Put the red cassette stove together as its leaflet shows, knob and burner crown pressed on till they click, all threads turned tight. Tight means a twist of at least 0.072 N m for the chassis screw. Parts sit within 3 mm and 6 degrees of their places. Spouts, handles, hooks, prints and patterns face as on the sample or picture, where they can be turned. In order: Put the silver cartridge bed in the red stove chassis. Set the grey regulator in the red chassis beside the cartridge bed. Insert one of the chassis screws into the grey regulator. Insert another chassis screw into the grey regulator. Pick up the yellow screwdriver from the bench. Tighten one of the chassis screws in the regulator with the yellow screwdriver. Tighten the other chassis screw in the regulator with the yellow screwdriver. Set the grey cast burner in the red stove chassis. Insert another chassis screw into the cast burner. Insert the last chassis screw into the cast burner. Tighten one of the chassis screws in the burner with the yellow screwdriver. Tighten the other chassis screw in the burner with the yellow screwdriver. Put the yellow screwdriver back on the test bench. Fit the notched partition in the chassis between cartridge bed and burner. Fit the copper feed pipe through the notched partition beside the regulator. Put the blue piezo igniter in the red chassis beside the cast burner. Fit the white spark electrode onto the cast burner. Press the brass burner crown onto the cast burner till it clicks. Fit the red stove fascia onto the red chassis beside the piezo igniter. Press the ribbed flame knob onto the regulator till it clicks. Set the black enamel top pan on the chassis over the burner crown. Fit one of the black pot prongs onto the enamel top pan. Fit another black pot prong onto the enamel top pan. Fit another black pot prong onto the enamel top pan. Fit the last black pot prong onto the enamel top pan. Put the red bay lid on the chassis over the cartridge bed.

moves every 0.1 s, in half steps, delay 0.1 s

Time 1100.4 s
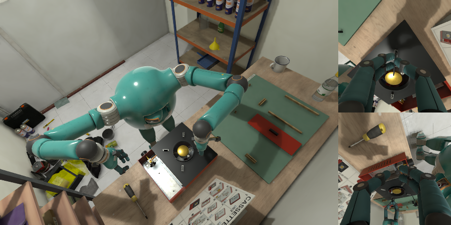C556 R424692311527596507469501595017t500482645i512517647m488516646e340657323 L513710331501600506495506400000t500507645i512493646m488493646e559661386

hold
hold
hold
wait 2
L500504500
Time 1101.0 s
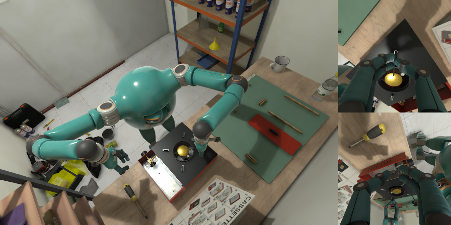C556 R424692311527596507469501595017t500482645i512517647m488516646e340657323 L513711331501600506495506400000t500507645i512493646m488493646e559661386

L500508500
L500508500
hold
hold
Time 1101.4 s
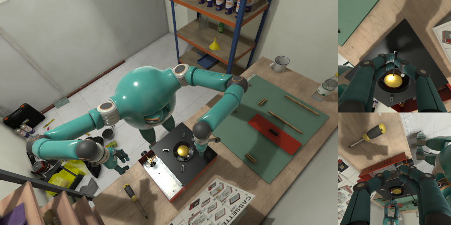C556 R424692311527596507469502595017t500482645i512517647m488516646e340657323 L513712331501600506495506400000t500507645i512493646m488493646e559661386

Lt500490495i500509496m500510495
Lt500496499i500503499m500503499
Lt500501500i500499500m500499500
Lt500502500i500498500m500498500
Lt500503500i500497500m500497500
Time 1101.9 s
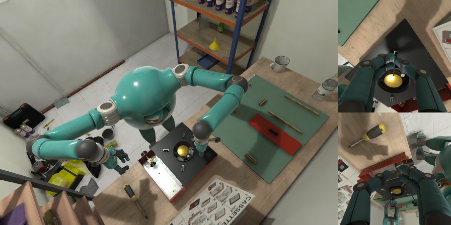C556 R424692311527596507469502595017t500482645i512517647m488516646e340657323 L513712331501600506495506400000t500509645i512492647m488491647e559661386

Lt500504500i500496500m500496500
Lt500504500i500496500m500496500
hold
Lt500502500i500498500m500498500
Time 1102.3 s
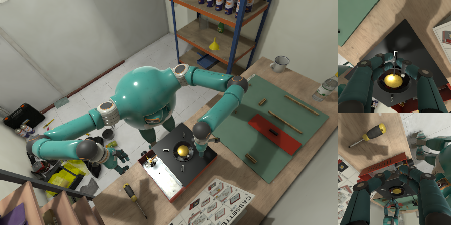C556 R424692311527596507469501595017t500482645i512517647m488516646e340657323 L513712331501600506495506400009t500514645i512487646m488487646e559661386

hold
hold
hold
L500498500
